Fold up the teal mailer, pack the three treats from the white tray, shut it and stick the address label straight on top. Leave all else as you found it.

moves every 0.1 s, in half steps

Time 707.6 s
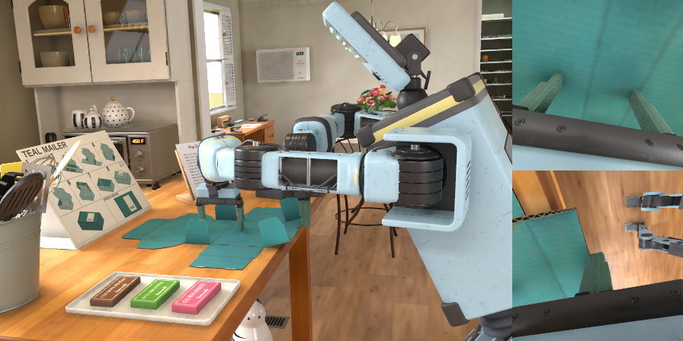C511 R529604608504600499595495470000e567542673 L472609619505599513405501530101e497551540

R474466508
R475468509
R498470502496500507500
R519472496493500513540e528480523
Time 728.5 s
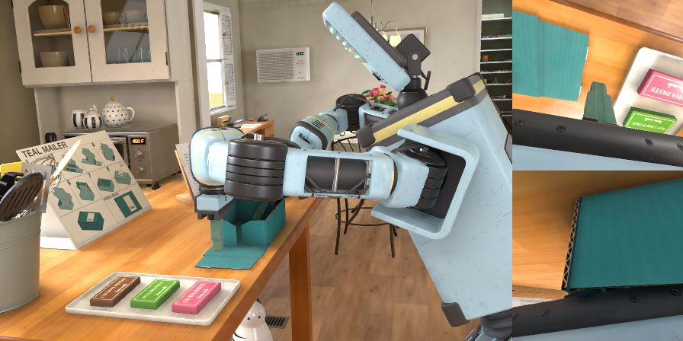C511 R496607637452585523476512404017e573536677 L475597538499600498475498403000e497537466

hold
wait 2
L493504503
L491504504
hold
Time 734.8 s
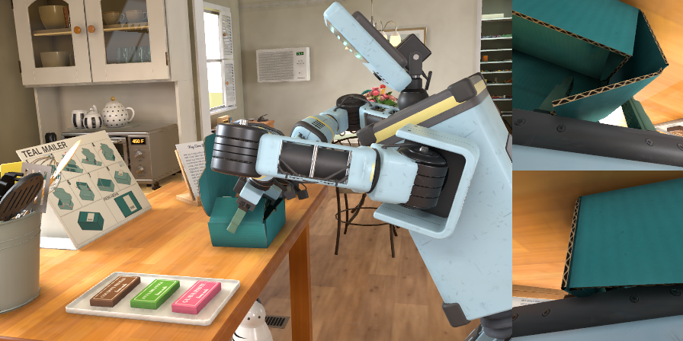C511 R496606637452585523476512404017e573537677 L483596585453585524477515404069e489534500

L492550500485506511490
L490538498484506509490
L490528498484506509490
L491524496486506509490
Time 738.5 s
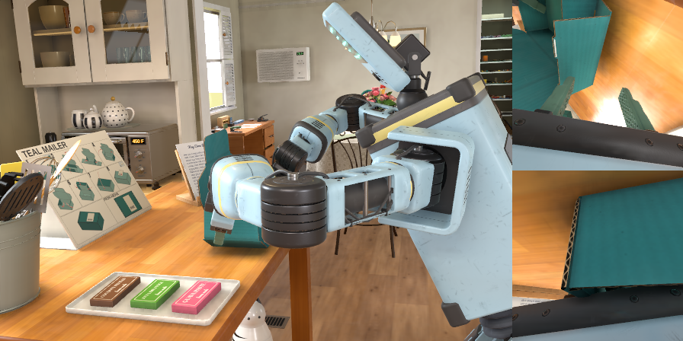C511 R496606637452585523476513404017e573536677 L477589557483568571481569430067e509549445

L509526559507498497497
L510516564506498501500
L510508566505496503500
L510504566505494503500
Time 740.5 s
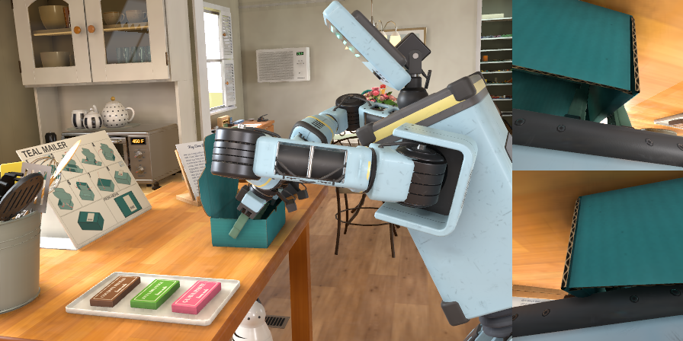C511 R496606637452585523476512404017e573536677 L482602585447583514473500404025e489537506

L491504484481498502490
L490506488492498500490
L492508492502498498490
L493508496511500496490
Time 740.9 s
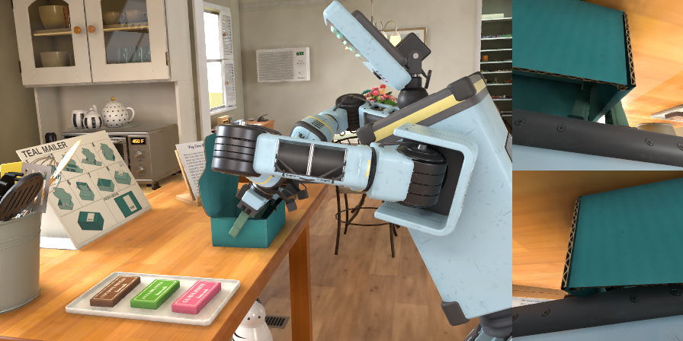C511 R496606637452585523476512404017e573536677 L482602583446583510474495404020e489536506

L492506498513500495491
L494506501512498494493
L493506503505498497494
L495506503503500497495
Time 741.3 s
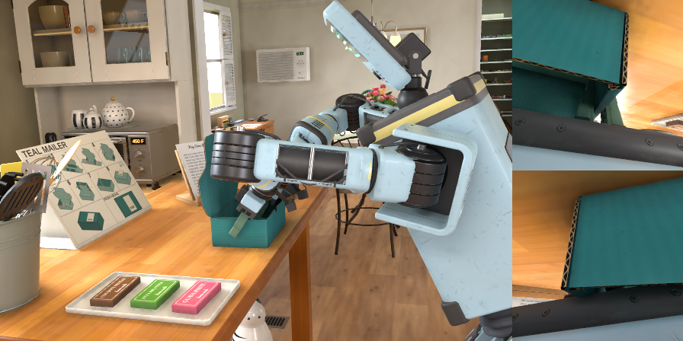C511 R496606637452585523476512404017e573536677 L482602583448583518475504403010e488538502

L495506503503502497495
hold
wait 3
L493516503498502498509
L494526501492502500500e499502512
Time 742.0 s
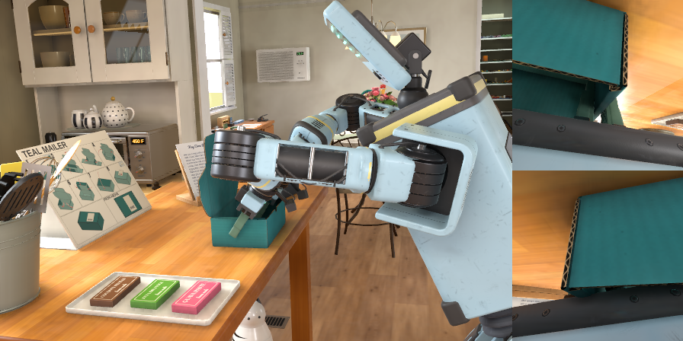C511 R496606637452585523476512404017e573536677 L482603583447584516474502403011e488538503

L492536498483500502500e500504529
L493538496477500503500e501502539
L493538494479500503509
L495536497485498503509
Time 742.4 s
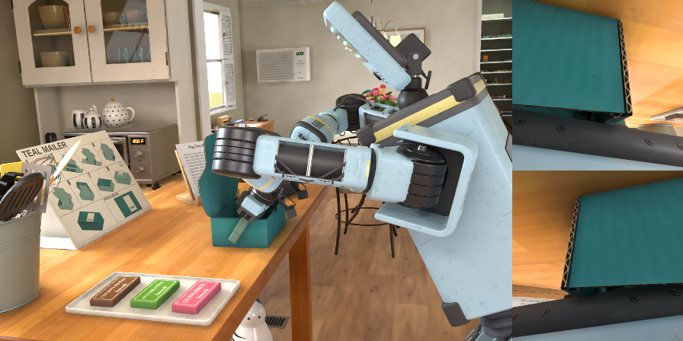C511 R496607637453585523476512404017e573536677 L482606582445583507473491404015e489537508

L495538497489498502509
L494538499
L494538499
hold
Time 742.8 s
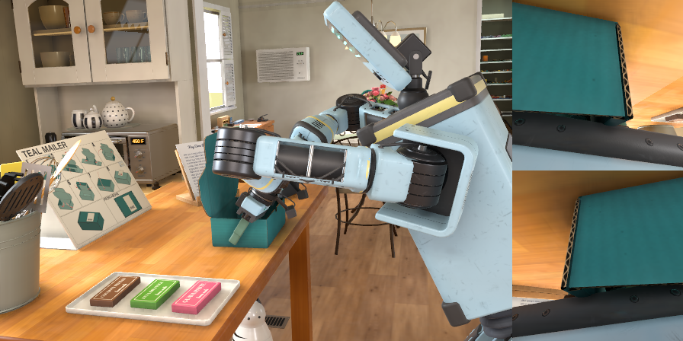C511 R496607637453585523476512404017e573536677 L482607582447585506473490404015e489538509

hold
R493512505496502509517 L493514503503496505519
R491488502487502511500 L495492503512496503500
R502466498492502510500e523484515 L506470501511498505500
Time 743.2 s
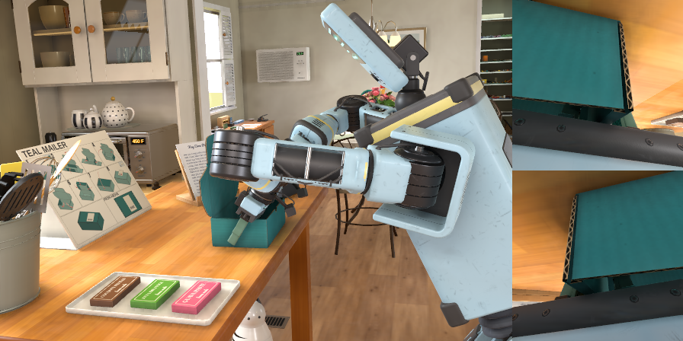C511 R495605637451585518475506403034e574537678 L482605583448585509474495404034e489538507

R520448494e522470511 L521452497
R539428488499498504500e532458513 L541430491e502478500
R548418488497494497522e544454516 L547418484498504502540e509448486
R534422502494484490500e547462519 L520420467495516497540
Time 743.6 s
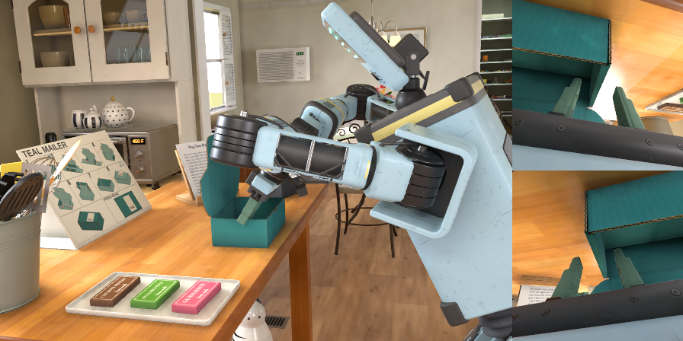C511 R503589635450585515478504403055e581529681 L489590580447584511471494405055e490531505

R520438513489472483500 L488428452489528493538
R508454520486468480500 L471444444488532491500
R501462523486468480500 L463452445488534489500
R503464525488468481500 L461464444488536489500
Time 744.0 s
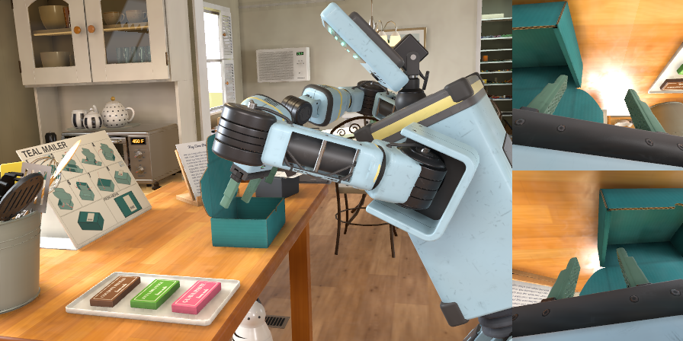C511 R505579639459591499498498400056e589526685 L484579570455588515451490414086e493525486

R503464525488468481500 L461476444488534491500
R501464525488468481500 L464488443487534493500e518510436
R501466525490468481500 L464496443487534493500
R497464524491466486500 L462502442486536491500
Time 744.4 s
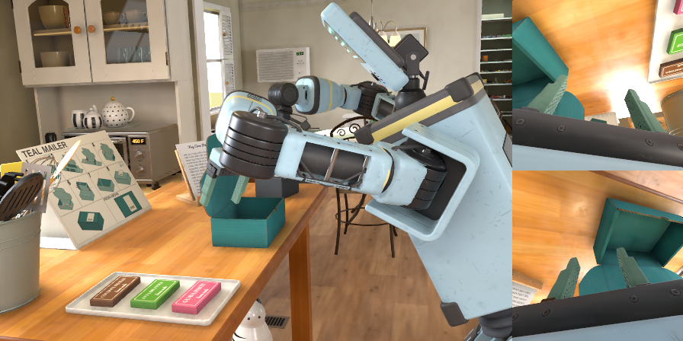C511 R506570645477595481524487404056e589527685 L475575556466592518427486433086e497528470

R493464523490464488500 L461508444486536491500
R489468522493462492500 L463512445488534491500
R485470519495462497500e469496481 L464516443488534491500
R480472516498464502500e468494478 L464518443487534493500
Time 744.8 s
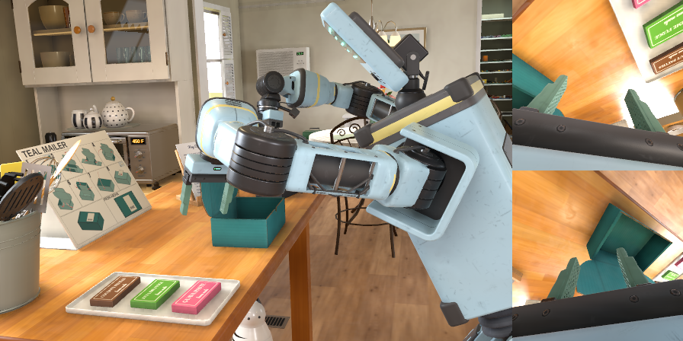C511 R503563650488595471549480415056e584528682 L467577544477596517411486456086e500533462

R474472515499462506500e468496477 L464522441487536493500
R471478512500464510500e470500479 L464524441488536491500
R469482510499464514500e474496480 L462526442488534491500
R465484509500466516500e474500480 L462524442487534493500
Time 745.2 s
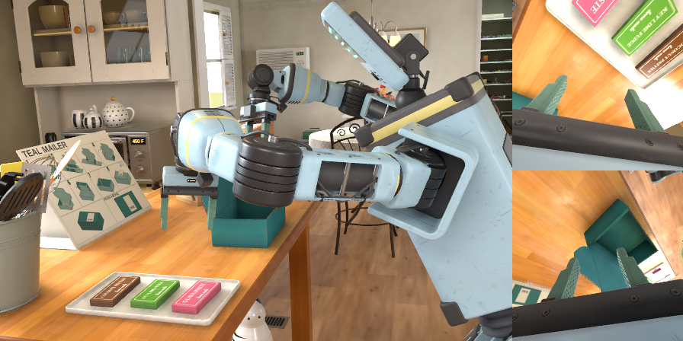C511 R497557652489594467572485432056e577527677 L458582531487598513402489482086e502536457

R464486506502466519500e476504480 L464526441485536493500
R464486506502466519500e474504478 L464524441488536491500
R466486507500468518500e477498476 L464526441488534491500
R472488504500474516500e480498481 L462524442487534493500e496504501
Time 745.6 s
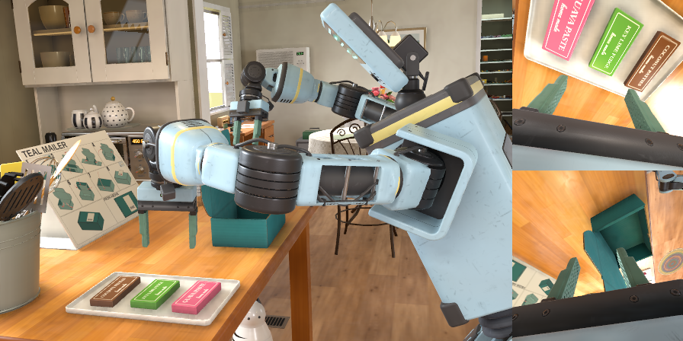C511 R489554654484592464588496452056e571527673 L450587518496600506401495509086e502539456

R481490504501480513500 L464524443487534493500
R489496502 L469516454489528493500
L479516467491520496500
R500500500500500500500 L487506483496512499500
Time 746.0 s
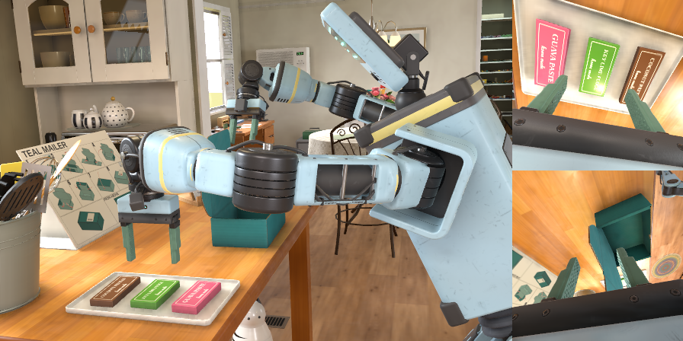C511 R487553654483592463591500458056e569527670 L444591509500600500404500528086e501540457

hold
hold
hold
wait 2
L502500498
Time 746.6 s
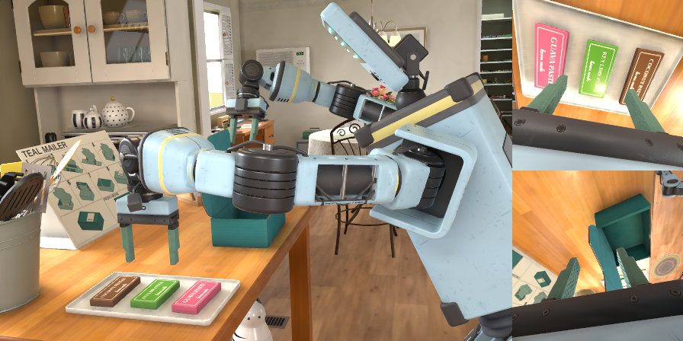C511 R487553654483592463591500458056e569527671 L444591509500600500404500529086e501540457

R502500500 L504500499
L504500499
hold
R500500498
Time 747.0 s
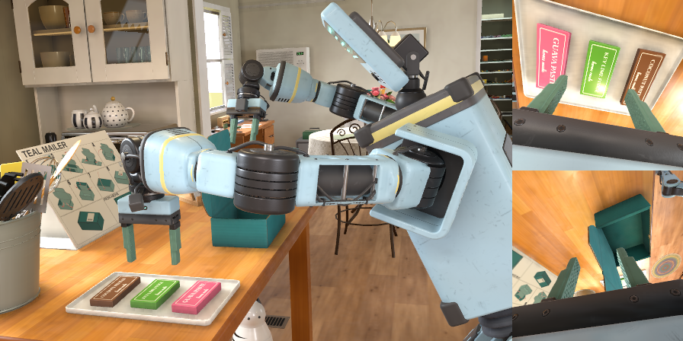C511 R487553654483592463591500458056e570527671 L445591509500600500404500529086e501540457

hold
R500500500 L500502500
L500514500
L500532502
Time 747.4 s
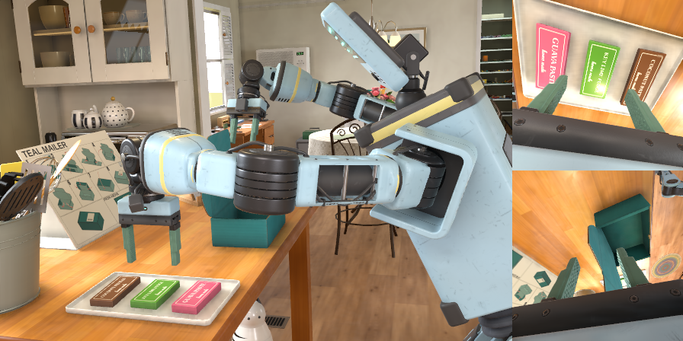C511 R488553654483592463591500458056e570527671 L445592509500600500404500529086e501540457

L500550502
L500562502
L500556500
L500544500e498508502
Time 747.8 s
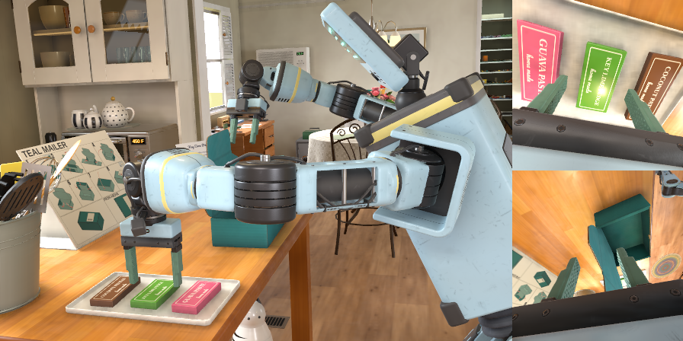C511 R487553654483592463591500458056e570527671 L445604509501600500404501529086e501545456

L500534500
L500528500
L500518500
hold
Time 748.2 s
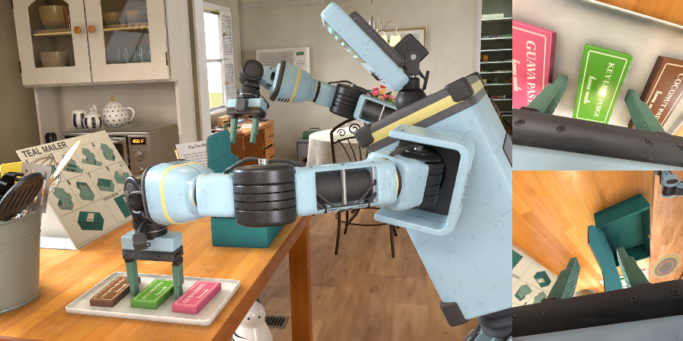C511 R487553654483592463591500458056e570527671 L445609509500600500404500529086e501546457

L500502500500500500460
L500502500498500500460
L500502500498500500464
L500502500500500500500
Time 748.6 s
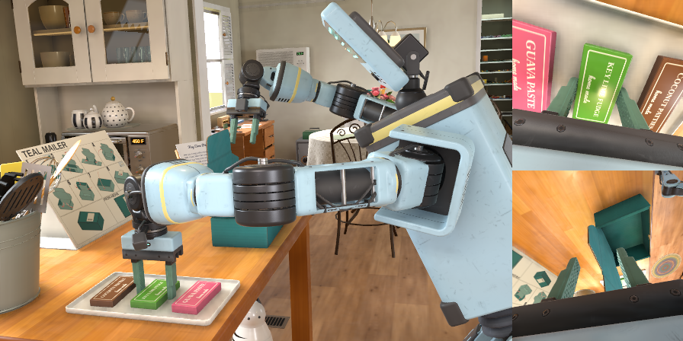C511 R487553654483592463591500458056e570527671 L445609509501600500404501529056e500546457

hold
hold
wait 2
L500480500
L502454500
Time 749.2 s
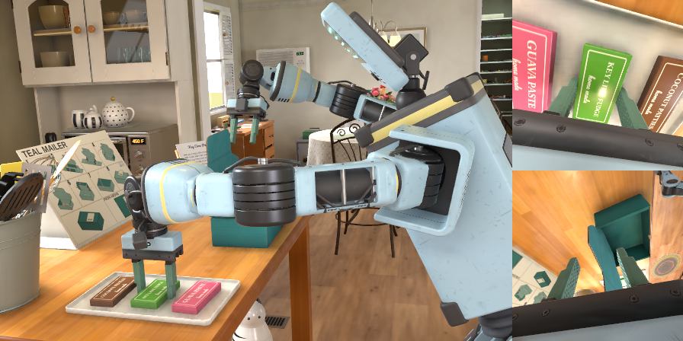C511 R487553654483592463591500458056e570527671 L445608509501600499404501529055e500545457

L506424510
L517410524
Re502500500 L536426551e497468514
L551454573500498500500e491474521
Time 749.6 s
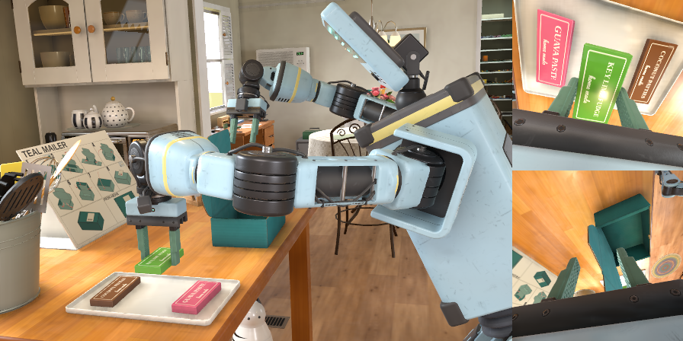C511 R487553654483592463591500458056e570527671 L448593513500600500404500529055e501540458

L557472582e488478528
L561476585
L562478588
L560480587
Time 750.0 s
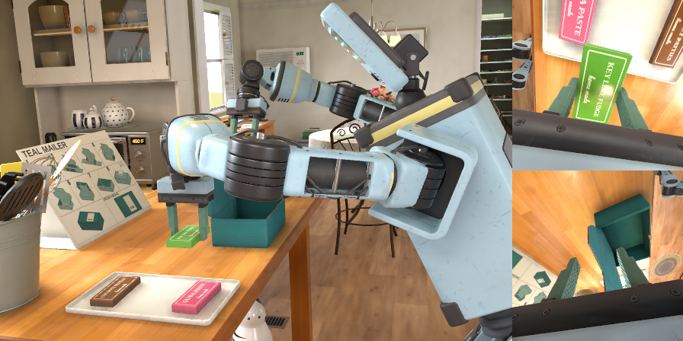C511 R487553654483592463591500458056e570527671 L461587531500600500404500528055e497536465

L560480587e482476551
L560480587e483472560
L560480589500498500500e484474564
L558484589e484478570
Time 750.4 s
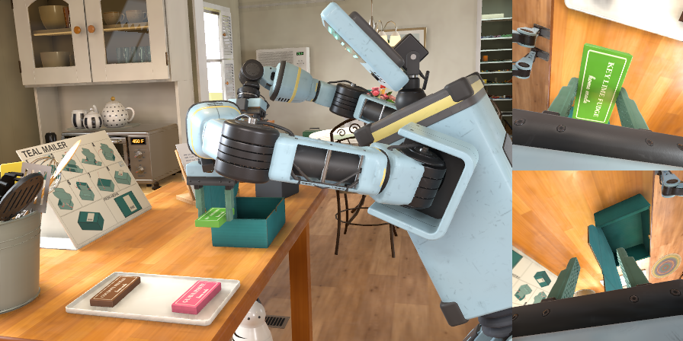C511 R487553654483592463591500458056e570527671 L475582552500600499404500527055e494530478

L555486592e488478573
L551488593
L548492597
L543496600
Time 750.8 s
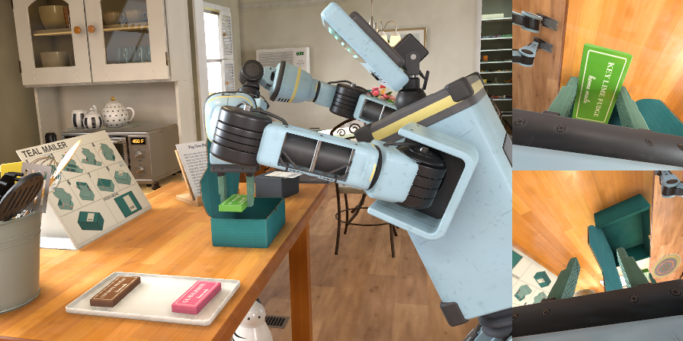C511 R487553654483592463591500458056e570527671 L487579572500600499404501527055e491527496

L535504602e503492597
L524510602502498500500e509494598
L518516602e513504599
L512520601e517510598
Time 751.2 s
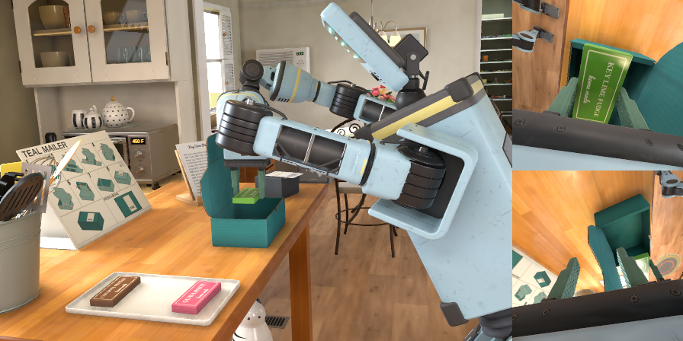C511 R487553654483592463591500458056e570527671 L493581594501600499403501526055e493526518

L508520582
L505512559
L502506529
hold
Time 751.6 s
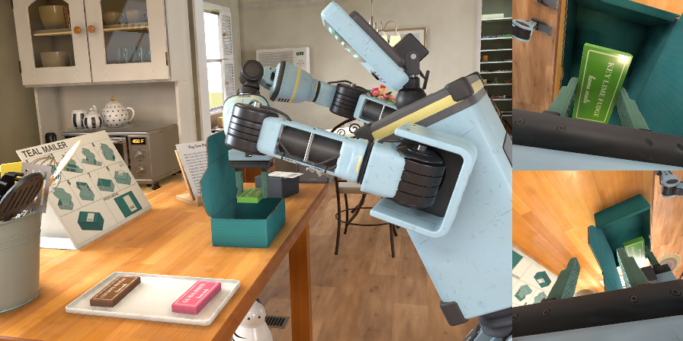C511 R487553654483592463591500458056e570527671 L495584608501600499403501526055e496528531

hold
hold
L500520500
L500546502
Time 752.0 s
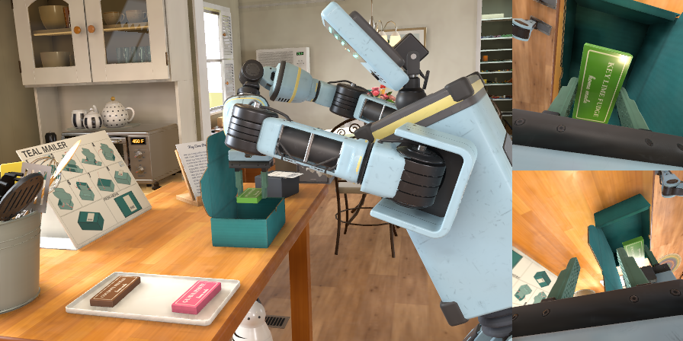C511 R488553654483592463591500458056e570527671 L495586608500600500403500526055e496529531

L498574500
L498588500e491542502
L498578500e495532505
L500556500
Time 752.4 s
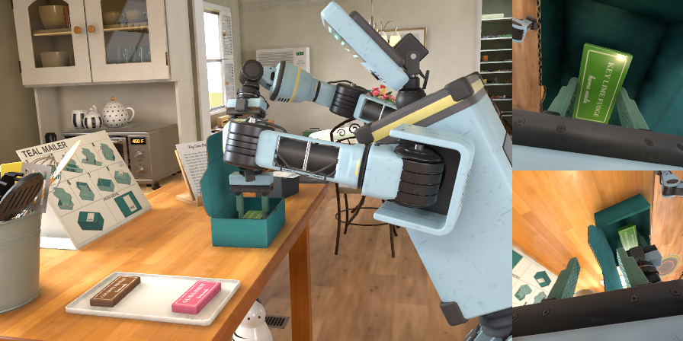C511 R487553654483592463591500458056e570527671 L495601608501600500403501526055e494537531

L500540500
L500530500500500500514
L500518498
hold
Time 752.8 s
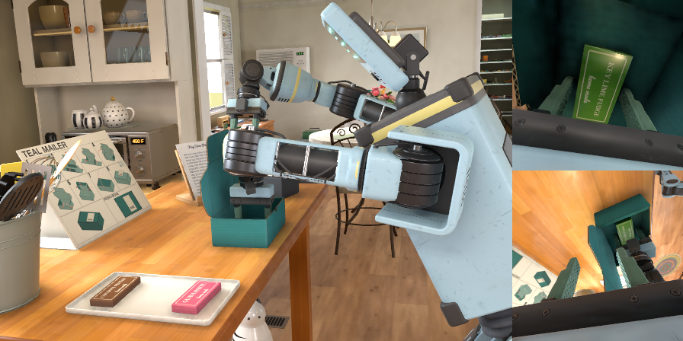C511 R487553654483592463591500458056e570527671 L495609608501600500403501526069e494541532

L500500500
hold
hold
L500476500
L500448500
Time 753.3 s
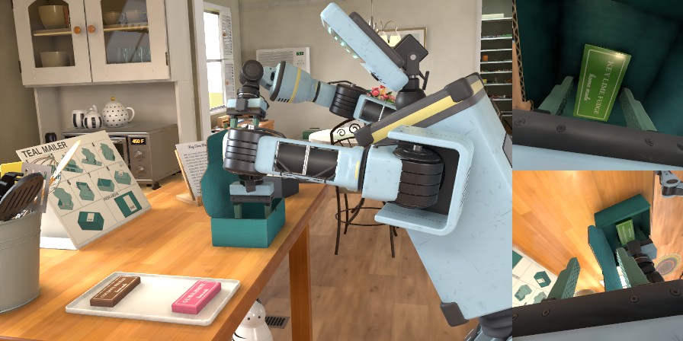C511 R487553654483592463591500458056e570527671 L494606608501600500403501526069e494540532

L500418500e507452495
L501404494500500500513
L500412465
L497438430
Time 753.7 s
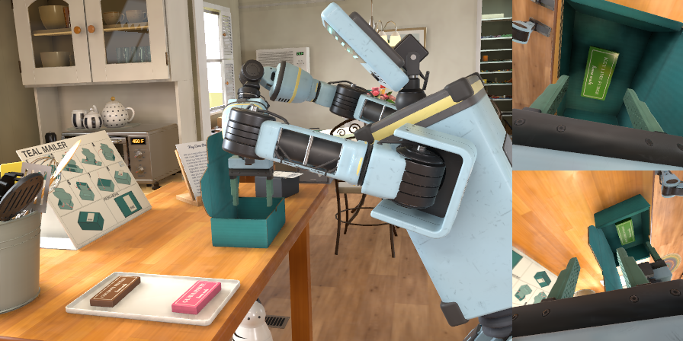C511 R488553654483591463591500458056e570527671 L494588603500600500403500526082e494530528

L495462405500502500500
L495478394e486482398
L496486390498502500500e491488392
L496486388e498494391
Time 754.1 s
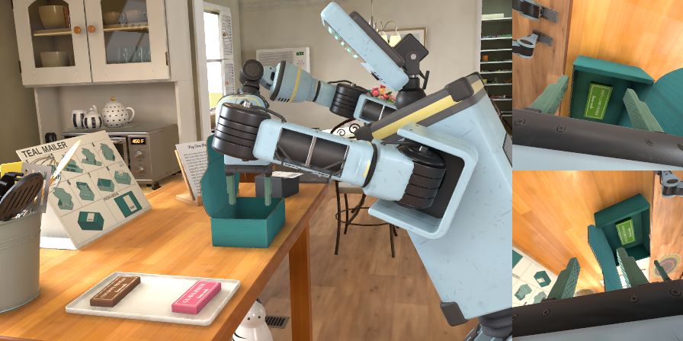C511 R487553654483591463591500458056e570527671 L493583580500600500404500527082e491526506

L492492388498502498500e502506390
L488492391e510506392
L484496390498504500500e517508395
L480500389
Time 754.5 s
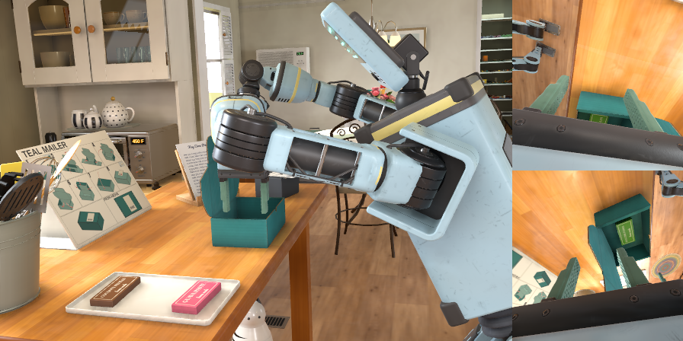C511 R487553654483592463591500458056e570527671 L491581559500600500404500529082e493528482

L473504392
L466508394500502500500
L461514397
L459518399498502500500e541524419
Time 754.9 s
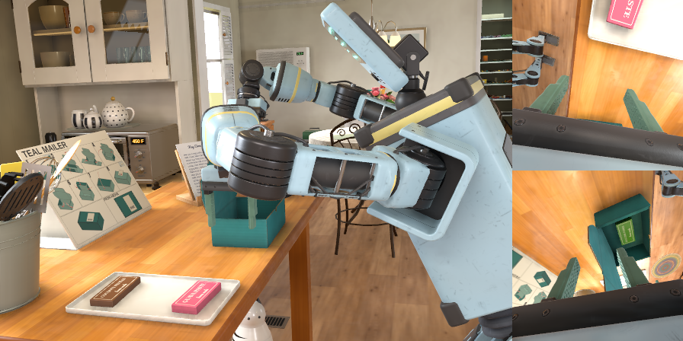C511 R487553654483592463591500458056e570527671 L484583536500600501405500530082e500534461

L454522402498502500500
L452522403498502500500
L450526403498502500500
R500500500 L451524407500502500500
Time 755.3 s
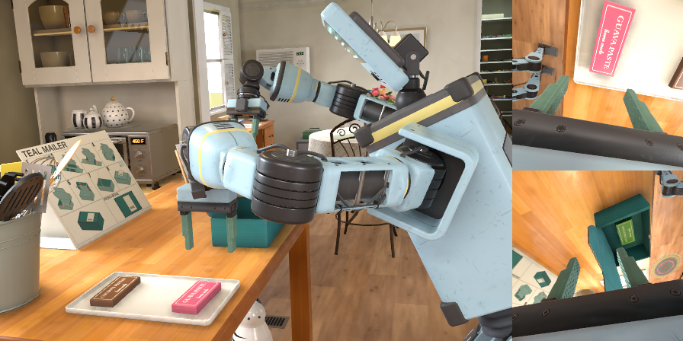C511 R487553654483592463591500458056e570527671 L473588515500600500405500532082e509541447

L461520426500502500500
L471514444
L484506472
L495502493
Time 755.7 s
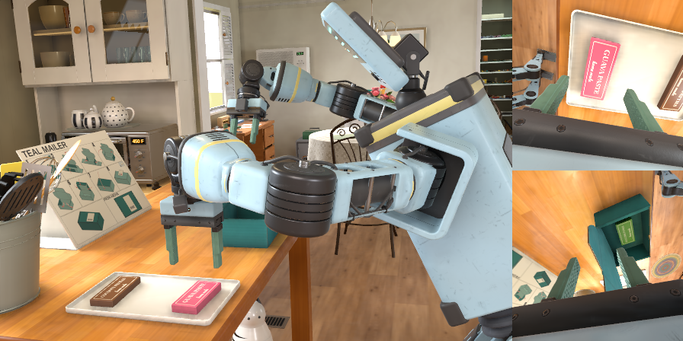C511 R488553654483592463591500458056e570527671 L466591502501600500406500533082e513544442

hold
hold
L500514500
L500532500
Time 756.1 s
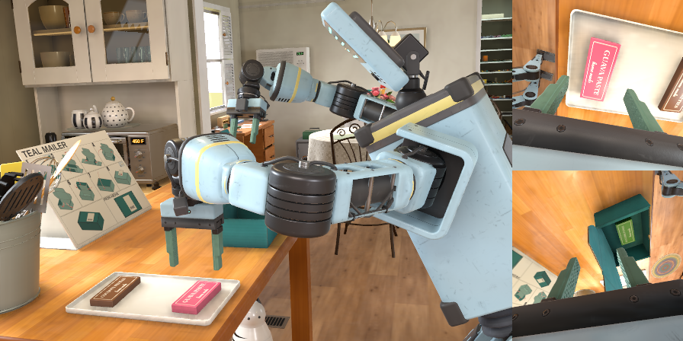C511 R488553654483592463591500458056e570527671 L467593502500600500406500533082e513544442

L500552500
L500562502
L500554500e498504498
L500542500
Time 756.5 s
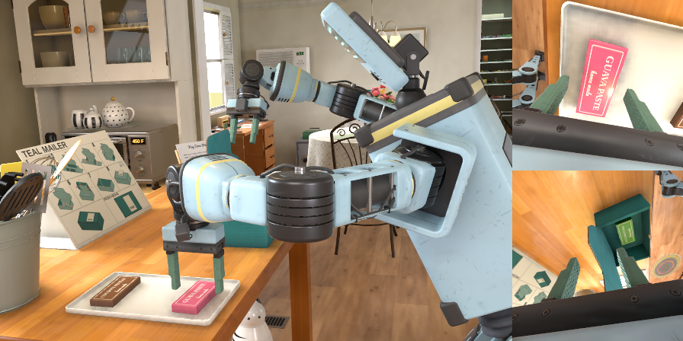C511 R487553654483592463591500458056e570527671 L467605503501600500406501533082e513547441

L500534500
L500530500
L500516500
L500504500
L500504500500500500460
